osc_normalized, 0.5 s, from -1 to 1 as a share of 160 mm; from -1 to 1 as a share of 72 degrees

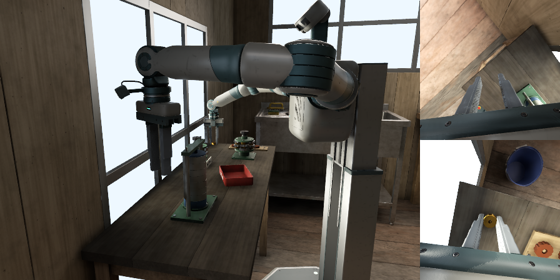R 421 -849 821, 0 0 -100, -99 15 0, 29. L 606 461 1078, 0 0 -100, 65 -76 0, 40. Base. Camera 500 1207 1323, -2 -97 -23, -100 3 -1

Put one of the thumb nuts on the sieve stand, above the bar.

[0.080, 0.648, 0.304, 0.000, 0.000, 0.000, 1.00, 0.000, 0.000, 0.000, 0.000, 0.000, 0.000, 0.38, 0.000, 0.000, 0.000]
